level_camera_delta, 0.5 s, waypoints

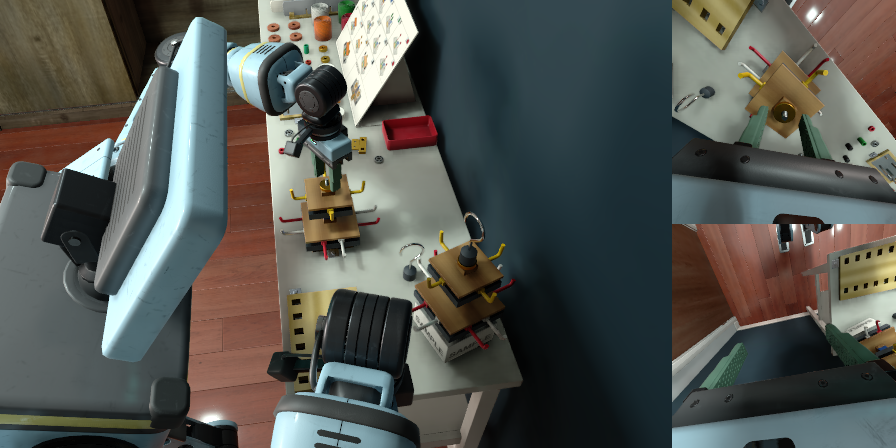R 13 655 266, 0 100 0, -13 0 99, 110. L -46 808 841, 1 100 0, -60 0 80, 44. Base. Camera 1837, -3 75 66, 100 3 0

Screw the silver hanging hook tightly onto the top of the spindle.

R500500500 L571482449500526500484 B500500500
